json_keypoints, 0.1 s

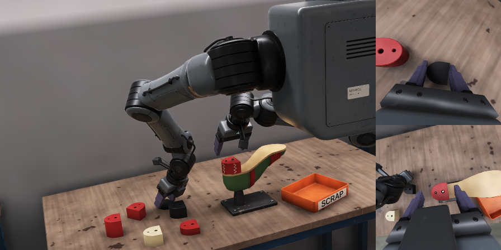R 480 109 984, 57 2 -82, 3 -100 0, 77. L 620 314 781, 50 26 -83, 46 -89 0, 53. Base. Camera -885 613 1524, 92 -25 -30, -29 -95 -10
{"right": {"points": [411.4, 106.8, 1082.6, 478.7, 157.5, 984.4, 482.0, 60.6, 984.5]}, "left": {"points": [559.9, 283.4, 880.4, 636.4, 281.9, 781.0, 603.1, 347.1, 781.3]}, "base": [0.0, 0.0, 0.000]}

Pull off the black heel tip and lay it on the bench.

{"right": {"points": [415.9, 106.5, 1065.6, 483.2, 157.2, 967.4, 486.5, 60.2, 967.5]}, "left": {"points": [558.9, 282.9, 879.3, 640.1, 272.6, 779.9, 597.6, 355.6, 780.4]}, "base": [0.0, -0.1, 0.000]}
